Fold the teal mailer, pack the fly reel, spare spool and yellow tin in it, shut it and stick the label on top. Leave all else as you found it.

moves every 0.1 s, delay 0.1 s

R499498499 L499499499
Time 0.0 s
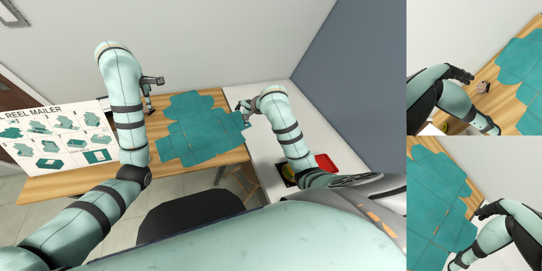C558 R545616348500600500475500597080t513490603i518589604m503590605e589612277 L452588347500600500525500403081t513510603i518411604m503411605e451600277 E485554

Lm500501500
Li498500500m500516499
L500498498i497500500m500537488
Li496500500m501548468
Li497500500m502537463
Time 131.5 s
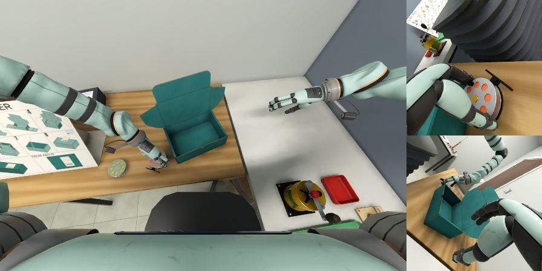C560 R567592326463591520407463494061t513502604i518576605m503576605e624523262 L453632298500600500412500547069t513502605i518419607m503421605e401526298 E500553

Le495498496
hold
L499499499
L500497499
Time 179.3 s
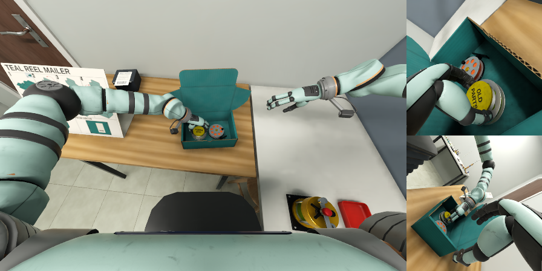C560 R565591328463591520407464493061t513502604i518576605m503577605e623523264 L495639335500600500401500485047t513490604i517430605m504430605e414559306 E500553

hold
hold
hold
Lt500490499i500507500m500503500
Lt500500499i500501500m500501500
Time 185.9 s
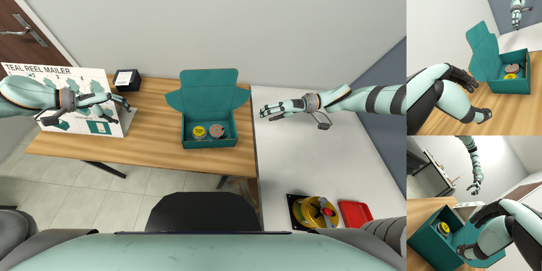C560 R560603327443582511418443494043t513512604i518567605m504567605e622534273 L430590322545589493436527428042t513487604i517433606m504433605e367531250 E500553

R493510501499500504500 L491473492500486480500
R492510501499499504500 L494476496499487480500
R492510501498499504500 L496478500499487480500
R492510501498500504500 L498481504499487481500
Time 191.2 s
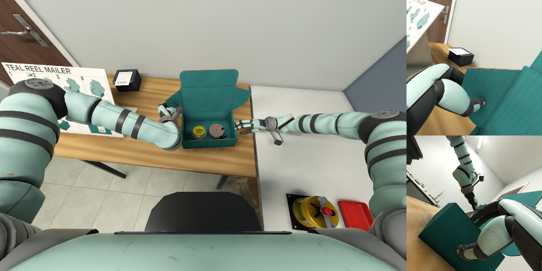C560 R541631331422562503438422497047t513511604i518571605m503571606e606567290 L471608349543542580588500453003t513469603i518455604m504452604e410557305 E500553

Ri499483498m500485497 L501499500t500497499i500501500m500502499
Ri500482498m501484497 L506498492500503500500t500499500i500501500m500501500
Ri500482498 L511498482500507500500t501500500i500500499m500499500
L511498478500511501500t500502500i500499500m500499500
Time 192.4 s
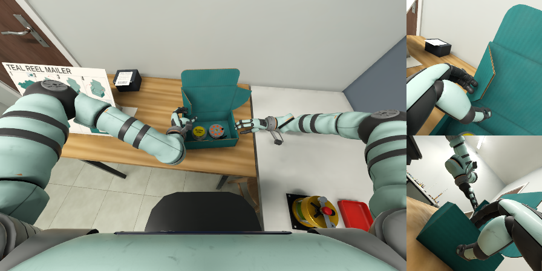C560 R541631331421562503438421497043t513511604i518567605m503567605e606567290 L489608337563542565572500431045t513488604i517428605m504434605e415559307 E500553

L517498517500498500500
Rm500487497 L512499517500498500500i500503501
L508499516i501504501
L505499514i501504501
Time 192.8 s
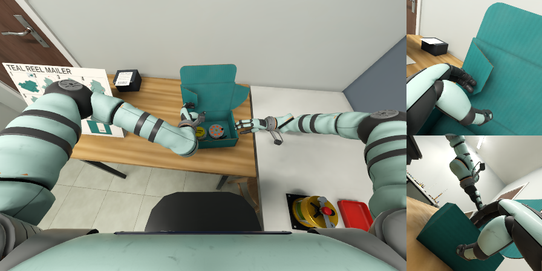C560 R541631331421562503438422497043t513511604i518567605m503567605e606568290 L495608344561542567574500433047t513489604i516427604m504433605e422560309 E500553

Ri499484498 L503499512i501504501
L501499508i501503501
L500499501
Ri500484499m500487498 L498500487e501496502
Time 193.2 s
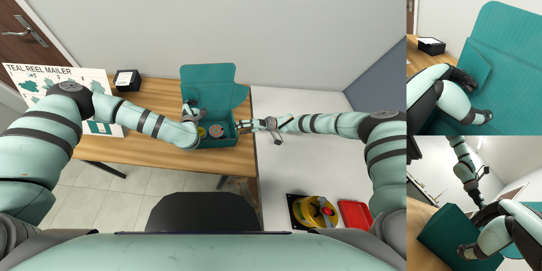C560 R541631331421562503438422497043t513511604i517568605m503568605e606567290 L496608348561542567574500433044t513490604i517433605m504433605e422561309 E500553

L496500473500502500500
L490499466500503501500
Rm501486497 L483500464500503501500
L477500464500502500500e489493498
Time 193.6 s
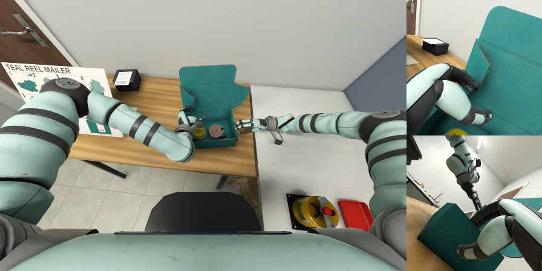C560 R541631331421562502438421497045t513511604i517569606m503569606e606567290 L493608335563542565572500431044t513490604i518433606m504433605e421559309 E500553

L476500467500502500500e490493498
Ri500482497 L484500480e493496499
L494500493
Rm500485496
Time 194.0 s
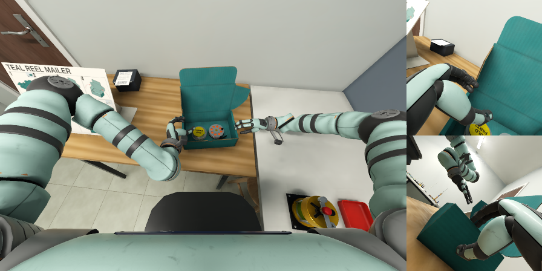C560 R541631331421562503438422497044t513511604i518568606m504568606e606567290 L485608324564542564570500429044t513490604i518433606m504433605e418557308 E500553

hold
hold
hold
L501500500
L502500501
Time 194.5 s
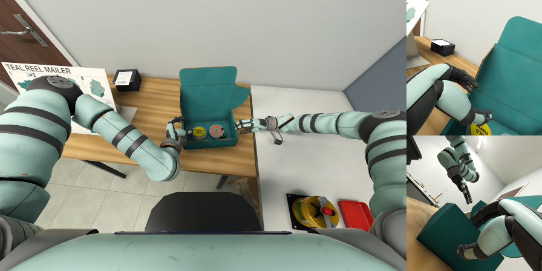C560 R541631331421562503438422497044t513511604i518568605m503568605e606567290 L485608324564542564570500429044t513490604i518433606m504433605e418557308 E500553

L501500501
hold
hold
R500503498 L493498497505506503500
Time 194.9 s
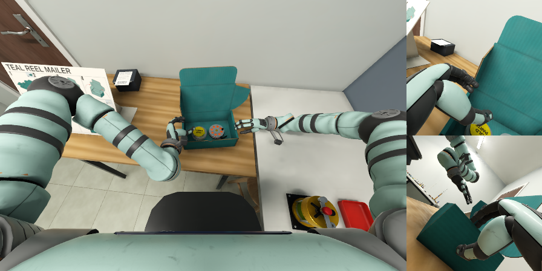C560 R541630331421562502438421497044t513511604i518568605m503568605e606567290 L485608324564542564571500429044t513490604i518433606m504433605e418557308 E500553

R500496498 L487497494510512507500
R502490499m500487496 L486499495513516510500
R506486499m500491497 L488502497516519511500
R513485499i500495499m500498499 L490504498517520511500e473499487
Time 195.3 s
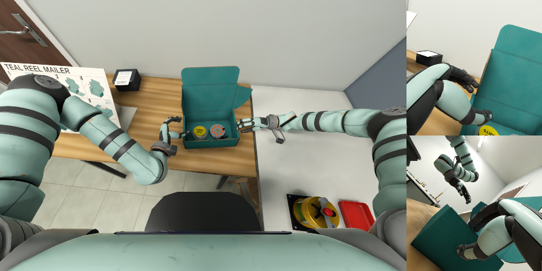C561 R542627330423563502436423498031t513511604i518555604m503556602e608564288 L480608322571540557554520418044t513490604i518433606m504433605e412555305 E500553

R518484500498501500500i500509501m500510502 L491505499517519511500e466505481
R516481505490507502500i500514502m500512503 L490506500517519512500e465506478
R510479511481514505500i500513502m500511503 L490507501517520512500e469504478
R508480515476518506500i500508501 L492507502516520511500e475502480
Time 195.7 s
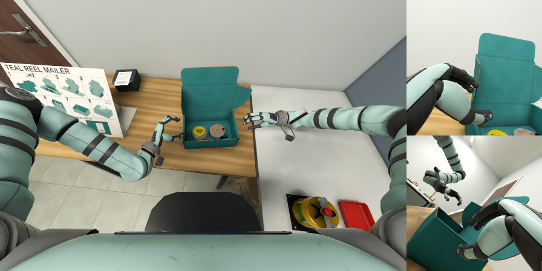C560 R548620332422562502438422511039t513511604i518562605m503564604e612558286 L476611322580540545523549416044t513490604i518433606m504433605e398556298 E500553

R509482516474520507500 L493507503516519511500e484498487
R509484516473521507500 L493508503517519512500e489498491
R509485517473521507500e505485496 L494508503517520512500e495497496
R509485518473521507500 L495508503516520512500e498497498
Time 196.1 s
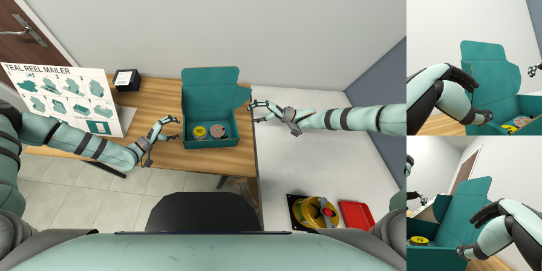C560 R552612340416554503457430558043t513511604i518567605m503567605e615553282 L473615323584545532489571430044t513490604i518433606m504433605e390556291 E500553

R508485518474520507500 L495508503516519512500e500499500
R507486517474520507500 L496509503516519512500
R506486516473521507500 L497509503516520511500
R505486516473521507500 L498509503516520511500e508500507
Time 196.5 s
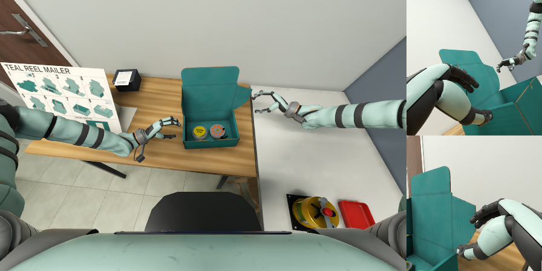C560 R556606348412547509488459590043t513511604i518567605m503567605e618545280 L472620324583553519458580458044t513490604i518433606m504433605e390555292 E500553

R503488516474520507500 L500510503516519512500e509501507
R497491513478517506500 L502512503514516510500e514502511
R493495510483514504500 L504512502511512508500
R495498505490508502500 L504507501506507505500
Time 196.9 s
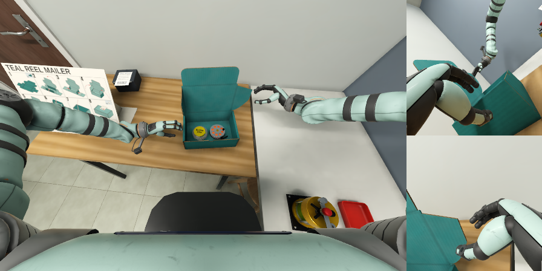C560 R556602355411542518517494598043t513511604i518567605m503567605e618538278 L472626326577562511438578491044t513490604i518433606m504433605e394555295 E500553

R498498501
hold
hold
hold
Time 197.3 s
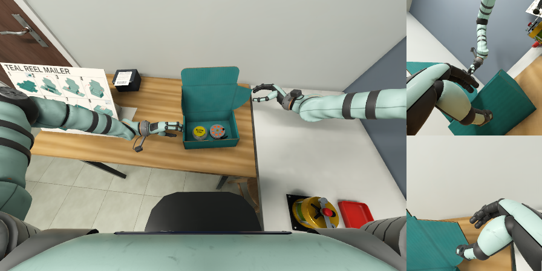C560 R555602356411542519522500598043t513511604i518567605m503567605e618536279 L472627326576564510436576496044t513490604i518433606m504433605e396555297 E500553

hold
hold
L499498498
hold
hold
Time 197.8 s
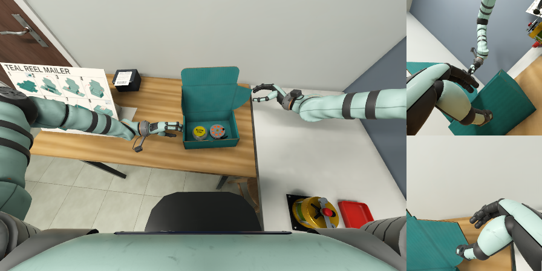C560 R555602356411542519522500598043t513511604i518567605m503567605e618536279 L472627326576564510436576495044t513490604i518433606m504433605e396555297 E500553

hold
R491503499501505500500t500506500i500494500m500494500 L503506501501501499500
R482508499501510501500t500512500i500489500m500489500 L505513504501502499500
R478510498500514501500t500512500i500488500m500488500 L503514503
R478509498500517500500t500511500i500488500m500487500 L500510500
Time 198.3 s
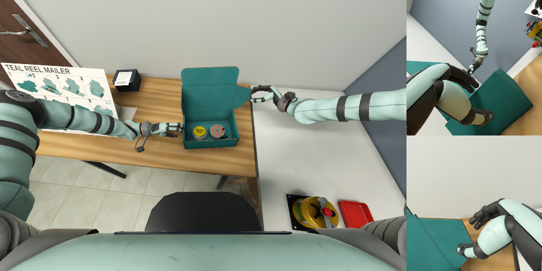C560 R551604356413541526529500596034t513515604i518562605m503563606e616538281 L473630327577563509436577497044t513490604i518433606m504432605e398559298 E500553

R481507498499519499500t500509500i500494500m500494500e475499525 L500509499m500502501
R485505499499520499500t500503500i500495500m500495500 L501508499i499506500m500505501
R491502499500522499500t500502500 Li499509500m500507501
R495500497500522500500t500501499i500497499m500498499 Li500511500m500510500
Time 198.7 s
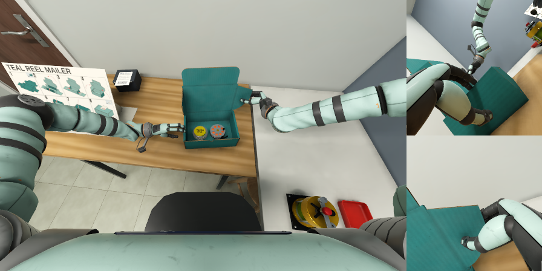C560 R544608357423542549554500584012t513527604i518552606m503552606e607538292 L473632328578562509438578497052t513490604i518425605m503426605e399561298 E500553

R497499495500521500500t501509497i500493497m500497498 Li500513500m500512500
R497499494500519500500t502516494i499489496m500495497 Li500514500m500513500
R497498494500515500500t502518493i499489496m500495498 Li500515499m500513499
R497498493501510500500t502521492i499490496m500495498 Li500516500m500514499
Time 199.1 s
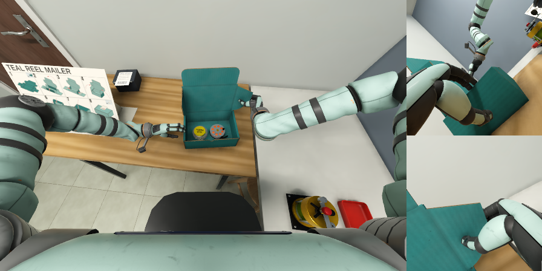C560 R543608355443542570577500563008t513528604i518548604m503548604e599540298 L473632328578562509438579498051t513490604i518426605m503427606e399562298 E500553

R498499494501507500500i500493497e495507504 Li499517499m501515498
R499499496t502517493i500494498m501495498e499508501 Li499517499m501515498
Rt502514495i500495499e500504500 Li499518498m501516498
Rt501510496i500497499 Li500518498
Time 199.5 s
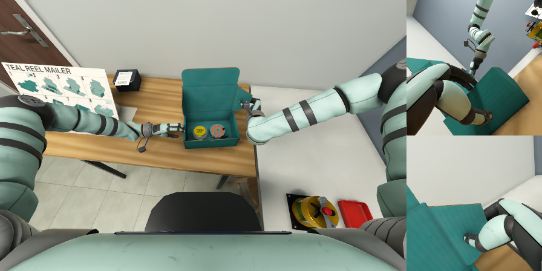C560 R542608353451542576584500555001t513533603i517544603m503547604e596542300 L474631328578561509439579498049t513490604i518428605m503428605e399561299 E500553

R500498501500501500500t501506498i500499500m500497499 Li500519498m500516498
Rt500503499i500501501m499499500 Li500519498m500516498
Rt500501500i500503502 Li499519498m500517498
Rt501500500i500503501 Li499520498
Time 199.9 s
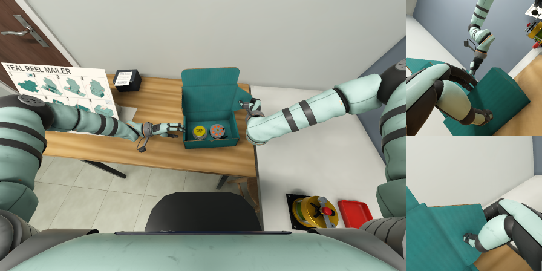C560 R542608353451542576584500554002t513531603i518545604m504547604e596543300 L474631328578561509439579498047t513490604i518429605m503430605e399561299 E500553

Rt500499500m500500499
R499499501t500499500 Lm500517498
R498499502t500498500m500501500 Li500520497m501517497
Rt501501500i500498500m500499500
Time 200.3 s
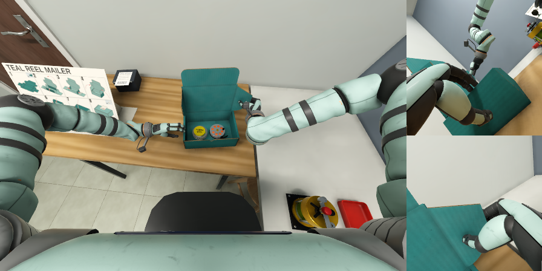C560 R542608353451542576584500554006t513529603i518549605m503548604e596543300 L474631328578561509439579498046t513490604i518431605m503431605e399561299 E500553

Rt501506499i500495499m500498500
Rt502510497i500493498m500497499 Li499520497
Rt501509497i500494498 Li499520497
R498499497500499500500t501504499i500498500m500499500
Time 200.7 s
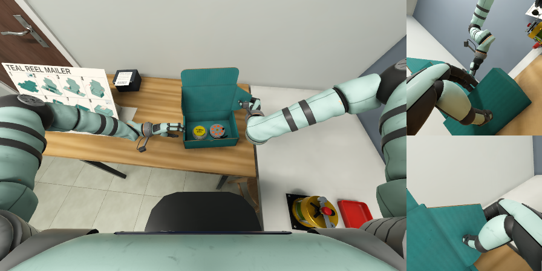C560 R542608353451542576584500554004t513530604i518547605m503547604e596543300 L474631328579561509439579498045t513489604i518431605m504432605e399561299 E500553

R494499487500496500500t500501500i500502501m500501500 Li499521497
R491498479500492500500t500498500i500503501
R491498477500488500500t500496500i500504500m500501499
R491499478500486500500t500495501i500503500m500500499 Lm500516497
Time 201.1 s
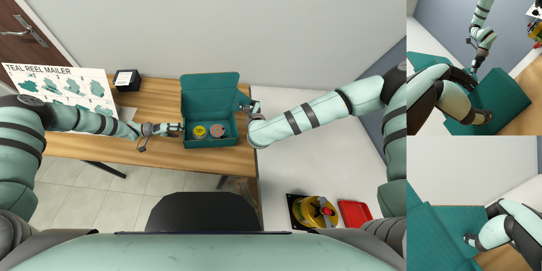C560 R540607348446542573580500559005t513532603i518548605m503551606e597543299 L474631328579561509439579498044t513489604i518432605m504433605e399561299 E500553

R488499480500484500500t500495501i500502500m500500499e508497494
R483499484500485500500t500492501i500507500m500505499
R476498490t500487501i499512499m501512499 Lm500515497
R472499497500499500500t500485500i499515498m501513499
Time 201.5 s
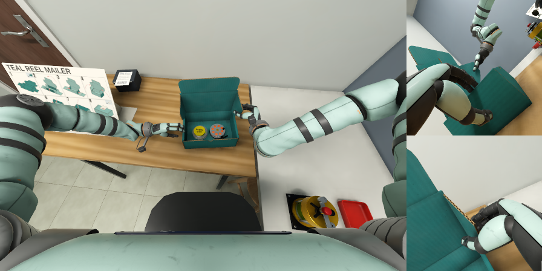C560 R534607339432542560566500575017t513525604i518557606m503554605e600542297 L473630328579561509439579498044t513489604i518433605m504433605e399561299 E500553

R472500504500502500500t500489500i499510497m501512500 Lm500514497
R473500509500503500500m500506501
R477499513500502500500i500499499m500502501e477502511
R482499515500502500500i500496500 Lm500513497
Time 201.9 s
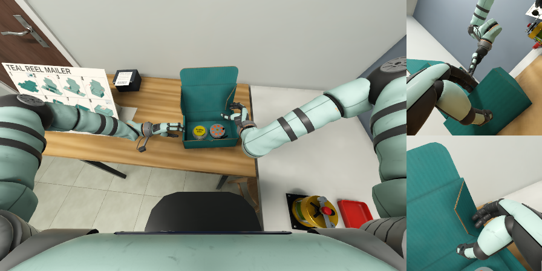C560 R523607340432542561567500574047t513512604i517575604m504568605e591545303 L474630328579561509439579498044t513489604i518433605m503433605e399561299 E500553

R487500516i501495501m500499500
R491500516500501500500i501494501
R494500514i501495501 Li500519497m501513498
R497500511i501496501
